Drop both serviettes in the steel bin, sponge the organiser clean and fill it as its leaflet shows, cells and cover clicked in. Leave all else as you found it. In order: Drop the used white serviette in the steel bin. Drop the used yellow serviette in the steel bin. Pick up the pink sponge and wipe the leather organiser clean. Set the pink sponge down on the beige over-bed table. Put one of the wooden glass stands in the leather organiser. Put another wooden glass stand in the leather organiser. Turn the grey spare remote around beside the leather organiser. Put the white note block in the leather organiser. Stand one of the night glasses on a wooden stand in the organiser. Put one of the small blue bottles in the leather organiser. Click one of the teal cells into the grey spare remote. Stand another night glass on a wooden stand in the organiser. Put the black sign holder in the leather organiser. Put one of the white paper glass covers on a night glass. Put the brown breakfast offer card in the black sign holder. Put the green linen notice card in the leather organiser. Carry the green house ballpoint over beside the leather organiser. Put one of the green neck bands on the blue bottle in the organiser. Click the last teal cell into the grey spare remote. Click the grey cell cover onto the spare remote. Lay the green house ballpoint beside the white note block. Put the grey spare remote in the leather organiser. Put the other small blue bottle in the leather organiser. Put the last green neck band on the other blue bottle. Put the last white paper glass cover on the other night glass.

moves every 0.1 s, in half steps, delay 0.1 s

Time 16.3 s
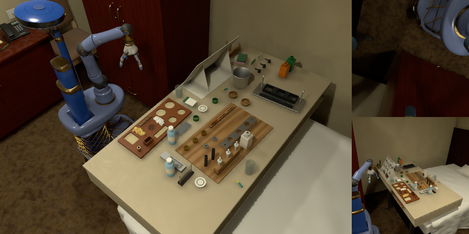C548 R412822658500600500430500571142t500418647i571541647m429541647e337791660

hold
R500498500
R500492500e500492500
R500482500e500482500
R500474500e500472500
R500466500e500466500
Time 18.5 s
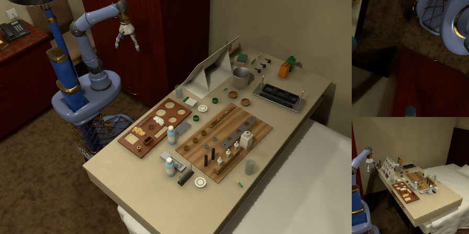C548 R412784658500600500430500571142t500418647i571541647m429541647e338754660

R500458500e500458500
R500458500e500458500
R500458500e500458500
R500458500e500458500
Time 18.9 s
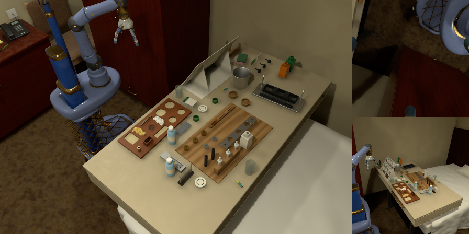C548 R412775658500600500430500571142t500418647i571541647m429541647e338745660

R500458500e500458500
R500460500e500458500
R500458500e500458500
R500458500e500458500
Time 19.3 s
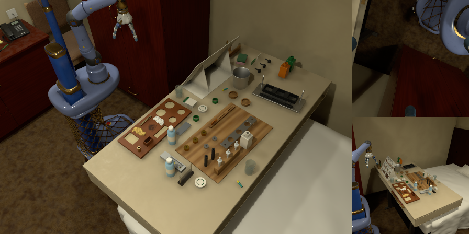C548 R412766658500600500430500571142t500418647i571541647m429541647e338736660

R502458499e502458499
R500458500e502458499
R500460500e500460500
R500462500e497460499
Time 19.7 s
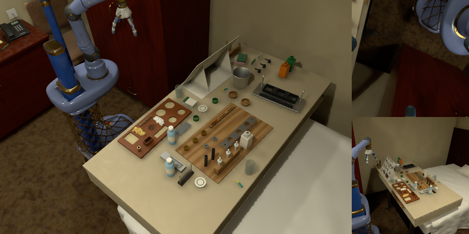C548 R412757658500600500430500571142t500418647i571541647m429541647e338727660

R500470500e496460495
R500476500e496466495
R500486500e497480499
Re500494500
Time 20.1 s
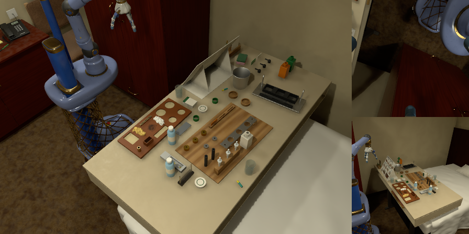C548 R412750658500600500430500571142t500418647i571541647m429541647e337719660

hold
hold
hold
hold
R502498499500506500500
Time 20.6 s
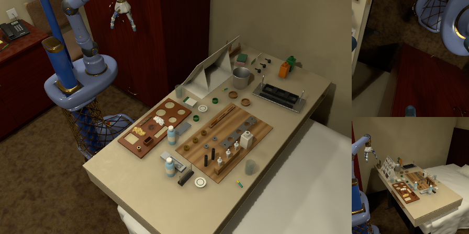C548 R412750658500600500430500571142t500418647i571541647m429541647e337718660

R502498499499516498500
R502498499500528496500
R503498497502538495500
R504498494502550495500
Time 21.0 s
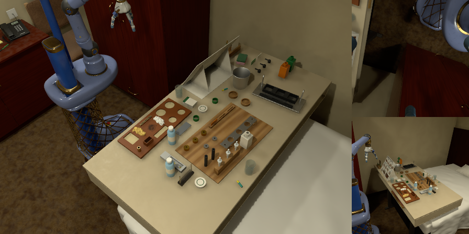C548 R412749658502600500438501579142t500418647i571541647m429541647e336718660

R505498496501558493500
R505498496503562492500
R504498494503564492500
R506498493505564491500
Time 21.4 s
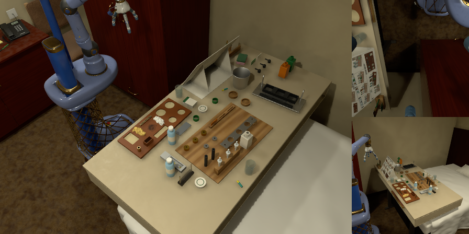C548 R413749657507600500475502597142t500418647i571541647m429541647e334718661

R505500496505564491500
R505500496508562492500
R504500494508560492500
R505500496508554492500
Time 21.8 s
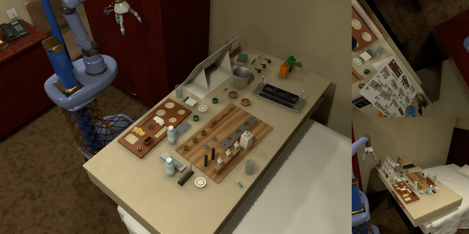C548 R415749656512599499523498597142t500418647i571541647m429541647e332718661

R503502497506546493500
R503500497505532496500
R501500497504520498500
R502500499
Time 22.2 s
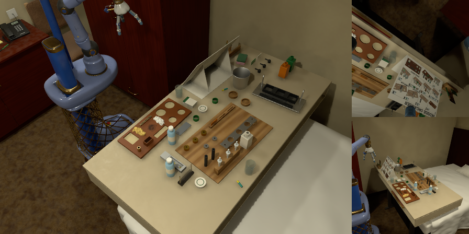C548 R415749655517599499554492584142t500418647i571541647m429541647e330718662

R500500500500502500500
hold
hold
R500508491500506500500
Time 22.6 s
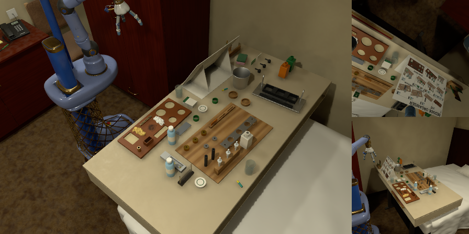C548 R416750655517599499557491582142t500418647i571541647m429541647e330718662

R500520480503514501500t500503500i498499500m502499500
R500538465505526502500t500508500i493496500m507496500
R501556452506538504500t500512500i490494500m510494500
R502574436506550504500t500511500i491495500m509495500
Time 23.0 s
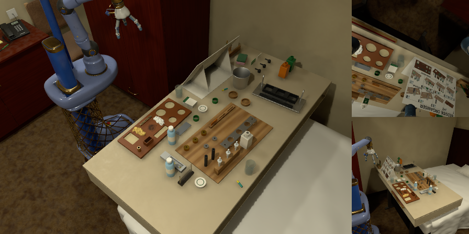C548 R415756649516599499568490572136t500424647i566538647m434538647e329718662

R503584427508556503500t500508500i491495500m509495500
R500588426508556503500t500506500i491495500m509495500
R500592426506556504500t500504500i491495500m509495500
R501594428504556505500t500505500i491495500m509495500
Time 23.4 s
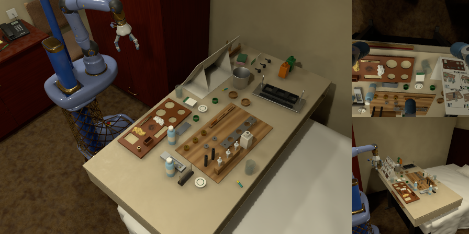C548 R415774634512599500591489539111t500435647i554532647m446532647e332718664

R502596429504556505500t500506500i491495500m509495500
R502596429504554505500t500508500i491494500m509494500
R502596429504554505500t500508500i491494500m510494500
R502598429502554504500t500508500i490494500m510494500
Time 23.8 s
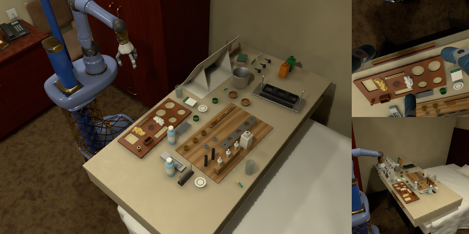C548 R415795619508600500600492499090t500443647i544525647m456525647e345717668

R503598431502552504500t500508500i490495500m510495500
R502600434502550504500t500508500i495498500m505497500
R502600434500550504500t500509500i496498500m504498500
R502602434500550504500t500504499i498499499m502499499
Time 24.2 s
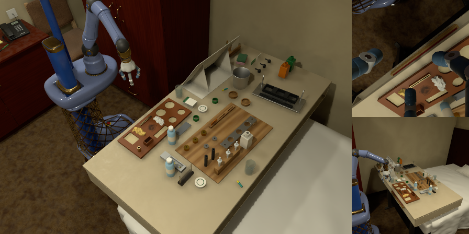C548 R415816604504600501592497461069t500453647i535520647m465520647e370722669

R501600436500548504500t500506498i489493497m511494497
R500592445499542503500t500502500i499499500m501500500
R502576455498534501500t500504500
R502554469500524500500i501500500m499500500
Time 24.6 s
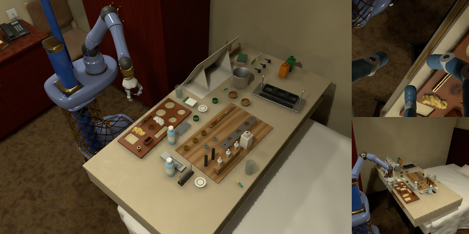C548 R415836592500600500574500433057t500459646i529517646m471517646e390733660

R502534480500516500500t500503500i502501500m497501500
R500516491
hold
hold
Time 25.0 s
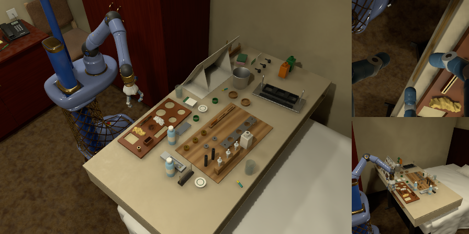C548 R415842588500600500567500426059t500462646i532518646m468519646e396739655

hold
hold
B501499499
R500500500 B505498495
B511496490
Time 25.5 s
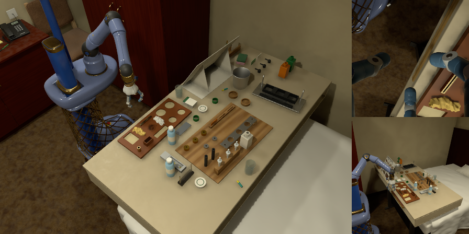C548 R415842588500600500567500426060t500462646i532518646m467519646e396739655

B516493484
B521490479
B526488474
B531486469
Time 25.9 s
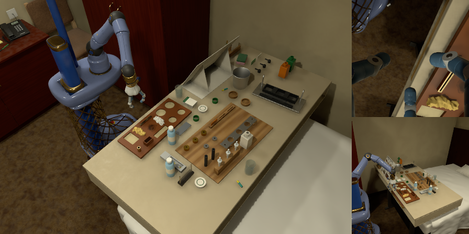C548 R419842586500600500563500422060t500462646i532518646m467519646e402739655

B536483465
B539481461
B542480458
B545479455
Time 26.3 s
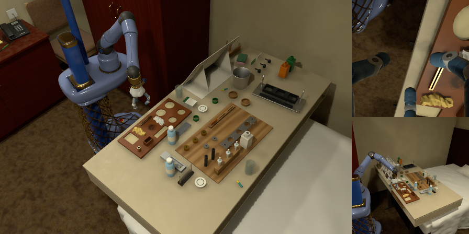C548 R426842583500600500554500416060t500462646i532518646m467519646e416739653

B547477453
B550476451
B550476451
B550476449
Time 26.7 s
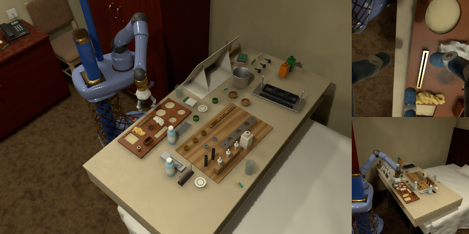C548 R436842577500600500542500409060t500462646i532518646m467519646e435739648

B550475449
B549476451
B548477453
B545479456
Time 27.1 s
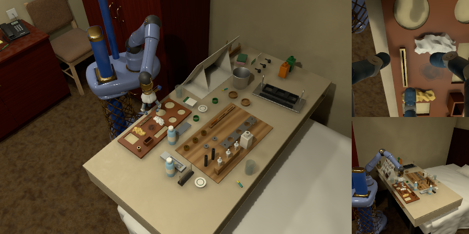C548 R444842569500600500528500404060t500462646i532518646m467519646e454739640

B542480458
B539481460
B536483464
B532486469
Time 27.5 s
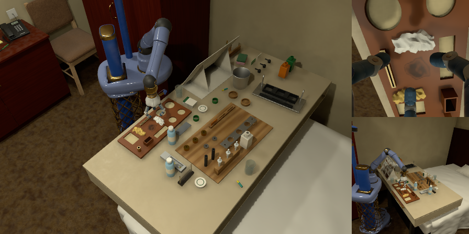C548 R450842562500600500516500401060t500462646i532518646m467519646e470739630

B526488474
B521490479
B516493484
B511495490
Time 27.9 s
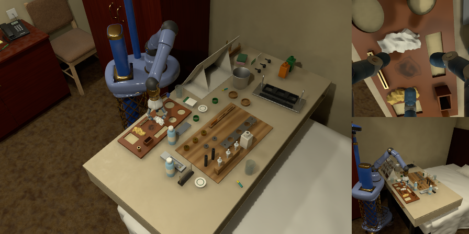C548 R454842557500600500509500400060t500462646i532518646m467519646e479739624

B505498495
hold
hold
hold
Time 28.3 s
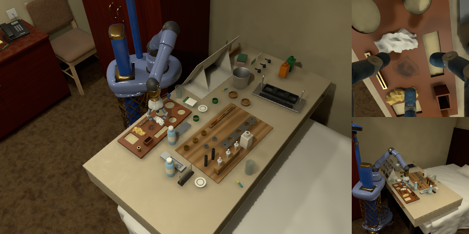C548 R454842557500600500507500400060t500462646i532518646m467519646e481739622

hold
hold
R502500505
R504500509
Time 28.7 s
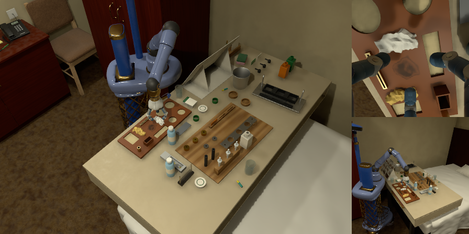C548 R454842557500600500507500400060t500462646i532518646m467519646e481739622

R505500511500498500500
R505500511
R507500510
R505500511
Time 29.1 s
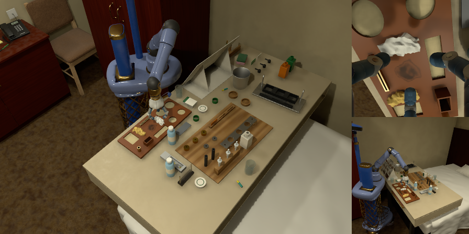C548 R455843559500600500508500400060t500462646i532518646m467519646e481737624

R503500507
hold
hold
R501504506500498500500
R502510514500496500500
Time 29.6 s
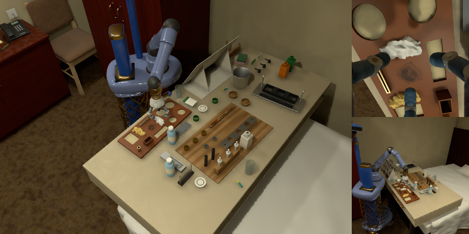C548 R456843560500600500508500400060t500462646i532518646m467519646e481737625

R504522520500496500500
R506534519501496502500
R505546515
R501552508500498500500
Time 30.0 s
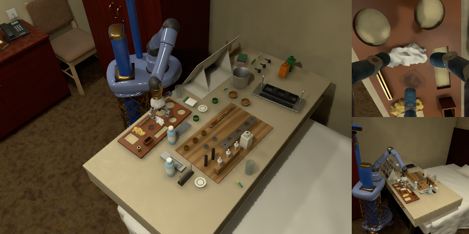C548 R457847564500600500511500401060t500462646i532518646m467519646e482737625

R500550504
R500542500
R500528500
R500514500
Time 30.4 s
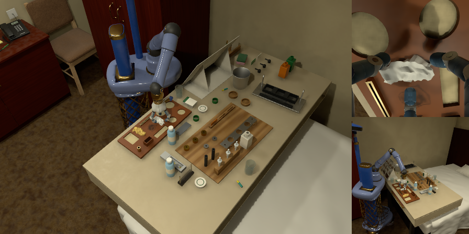C548 R457858565500600501512501401060t500462646i532518646m467519646e482741620

hold
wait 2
Rt500504500i496498500m504498500
hold
Rt500504500i496498500m504498500
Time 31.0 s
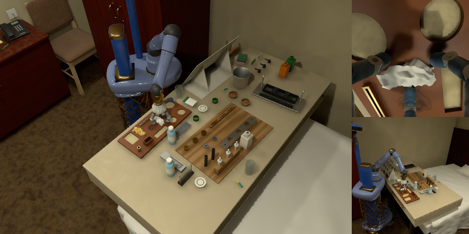C548 R457860565500600500512500401058t500463646i532518646m467519646e482742619

Rt500504500i496498500m504498500
Rt500504500i496498500m504498500
Rt500504500i496498500m504498500
Rt500504500i496498500m504498500
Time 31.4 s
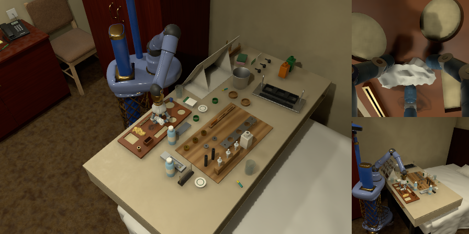C548 R457860565500600500512500401047t500468646i527515646m472516646e482742619

Rt500504500i496498500m504498500
Rt500504500i496498500m504498500
Rt500504500i496498500m504498500
Rt500504500i496498500m504498500
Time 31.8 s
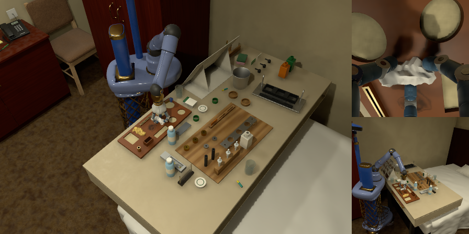C548 R457860565500600500512500401037t500473646i522513646m477514646e482742619

Rt500504500i496498500m504498500
Rt500504500i496498500m504497500
Rt500504500i496498500m504497500
Rt500504500i496497500m504497500
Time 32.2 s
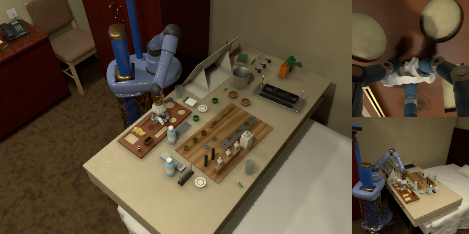C548 R457860565500600500512500401027t500478646i518511646m481511646e482742619

Rt500504500i496497500m504498500
Rt500504500i496497500m504498500
Rt500504500i496498500m504498500
Rt500504500i496498500m504498500
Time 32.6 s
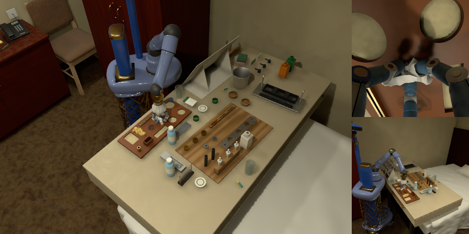C548 R457860565500600500512500401017t500483646i514508647m486508647e482742619

Rt500504500i496498500m504497500
Rt500504500i496497500m504497500
Rt500504500i496497500m504497500
Rt500504500i495497500m505497500
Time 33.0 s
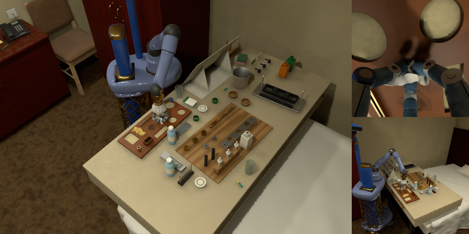C548 R457860565500600500512500401007t500488646i509505647m490506647e482742619

Rt500504500i495497500m505497500
Rt500505500i494497499m506497499
Rt500506500i497499499m507497499
Rm503499498
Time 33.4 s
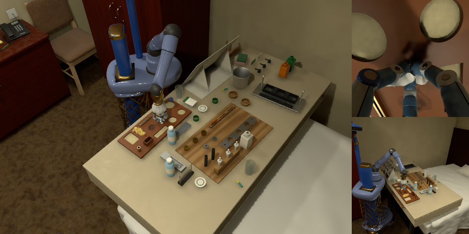C548 R457859565500600500512500401002t500490648i508504648m492504648e482742619

Rt500511494i485492491m514492491
Rt500519488i474485482m525486482
Rt500524483i468481474m532481474
Rt500525484m531482475
Ri468482475
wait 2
R500496500
R501490502
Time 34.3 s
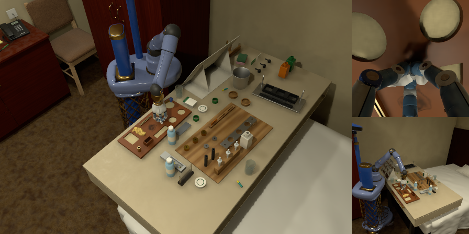C548 R457859565500600500512500401001t500491648i507504648m493503648e482742619

R509480507
R519472514500502500500
R536464523500504500500
R556460534500504500500
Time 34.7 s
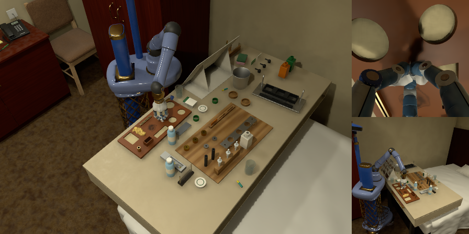C548 R459856566500600500511500401001t500491648i507503648m493503648e483739623

R574458549501504502500
R588458556501506502500e526472580
R594460560500508500500e523474582
R594460560502508499500
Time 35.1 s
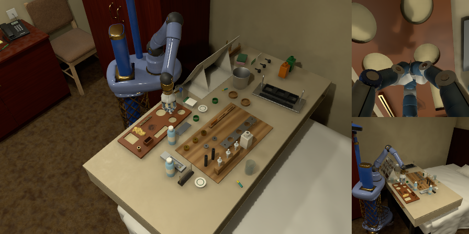C548 R474847576500600499508500400001t500491648i507503648m493503648e487732638

R594460560502508499500
R594460560503506501500
R594460560500506500500
R594460560500508500500
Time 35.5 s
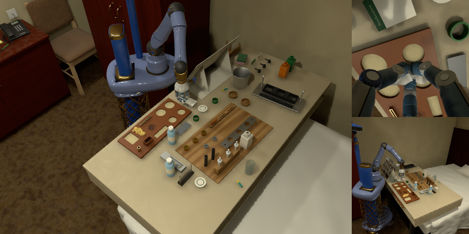C548 R494838588500600500502500400001t500491648i507503648m493503648e488727654

R594460560502508499500
R594462560502508499500e506500550
R594468561502506499500
R597474562502506499500
